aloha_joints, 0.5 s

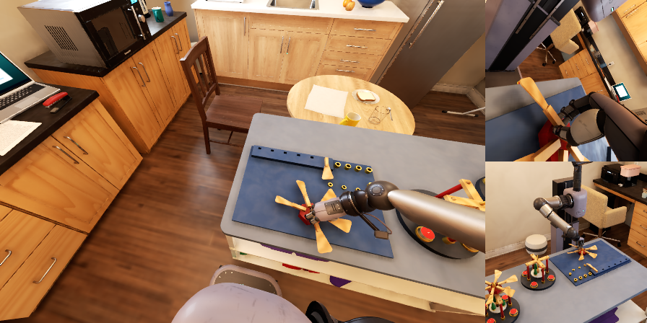R joints 138 64 14 120 -36 -44 -105, 348 -170 50, 11 7 -99, -33 94 3, 7, tips 12 28 104, 20 48 105, 5 48 105, -8 37 47. Torso joints 742. Base. Camera 122 14 606, 58 14 -81, 23 -97 0
[2.415, 1.109, 0.244, 2.100, -0.625, -0.762, -1.828, 0.09, 0.012, 0.028, 0.104, 0.020, 0.048, 0.105, 0.005, 0.048, 0.105, -0.008, 0.037, 0.047, 0.742, 0.000, 0.000, 0.000]

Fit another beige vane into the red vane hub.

[2.241, 1.008, 0.415, 1.945, -0.591, -1.031, -2.138, 0.00, 0.014, 0.044, 0.099, 0.018, 0.041, 0.102, 0.005, 0.041, 0.102, -0.008, 0.037, 0.047, 0.742, 0.000, 0.000, 0.000]
